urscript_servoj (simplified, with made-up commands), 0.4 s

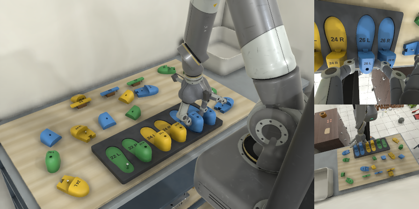R joints -16 24 -30 137 -1 24 67, 409 -124 81, -1 -17 -98, 0 -98 17, 39, tips 0 -33 176, 30 126 155, 0 29 179, -30 127 155. Torso joints 769. Base. Camera -168 576 781, 60 -54 -59, -64 -76 3
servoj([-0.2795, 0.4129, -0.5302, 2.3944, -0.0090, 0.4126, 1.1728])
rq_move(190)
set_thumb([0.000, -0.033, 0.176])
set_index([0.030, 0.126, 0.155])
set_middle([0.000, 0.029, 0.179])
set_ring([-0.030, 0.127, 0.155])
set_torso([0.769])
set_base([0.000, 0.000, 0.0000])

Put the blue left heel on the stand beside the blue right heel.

servoj([-0.2627, 0.4332, -0.5115, 2.3950, 0.0124, 0.3866, 1.1686])
rq_move(214)
set_thumb([0.000, -0.007, 0.166])
set_index([0.030, 0.125, 0.156])
set_middle([0.000, -0.011, 0.161])
set_ring([-0.030, 0.126, 0.156])
set_base([0.000, 0.000, 0.0005])
